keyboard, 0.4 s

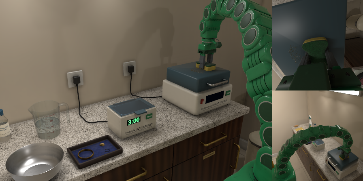R 385 410 1376, -1 100 -1, 84 1 55, 46. Camera 628, 0 38 93, 100 0 0

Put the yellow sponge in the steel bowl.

> a1 s1 x3
